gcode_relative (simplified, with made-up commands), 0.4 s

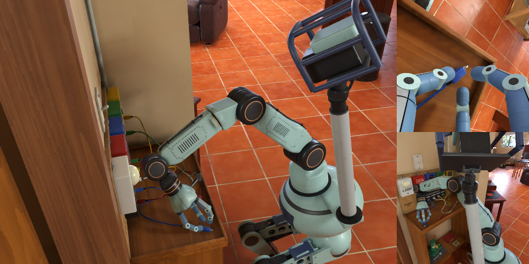R 432 212 38, -51 26 -82, 2 96 29, 25, tips 0 -21 146, 18 10 147, -18 10 147. Base. Camera 589 1074 966, -15 -82 -55, -98 21 -5

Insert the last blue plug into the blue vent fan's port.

G91 G1 X-1.0 Y2.0 Z-15.6 A-0.2 B0.5 C-0.5 S25.1
